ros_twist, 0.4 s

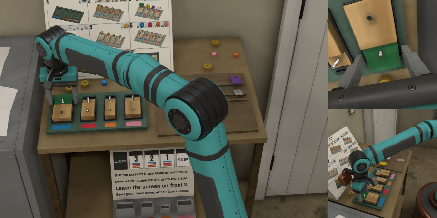R 726 318 35, 0 0 -100, 31 95 0, 67. Camera -591 485 1211, 68 -26 -69, -37 -93 -1

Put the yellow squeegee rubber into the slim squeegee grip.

twist: {linear: {x: 0.000, y: -0.001, z: 0.015}, angular: {x: 0.00, y: 0.00, z: 0.00}}
gripper: {position: 0.067}
